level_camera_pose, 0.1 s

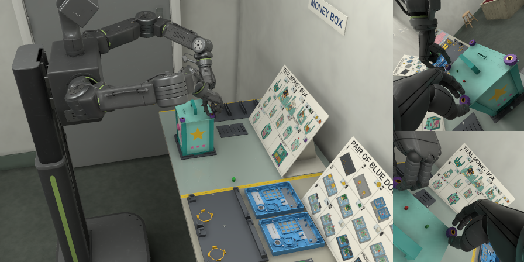R 47 894 1394, 0 100 0, 96 0 27, 18, tips 11 22 105, 20 54 105, 5 53 105, -8 34 48, -18 34 44. L 16 895 1529, 0 100 1, -17 -1 99, 19, tips 13 -23 105, 20 -54 105, 6 -55 105, -8 -35 47, -18 -35 43. Base. Camera 1092, -1 58 82, 100 2 0
R512724598500600500596500527018t500500500i500500500m500500500r500500500l500500500 L504724632500600501483499599019t500500500i500500500m500500500r500500500l500500500 B500500500

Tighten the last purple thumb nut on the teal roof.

R511723598500600500571501570027t501496500i500505500m500505500r500500502 L504723632500600500438500578028t500505500i500494500m500496500r500500502l500501503
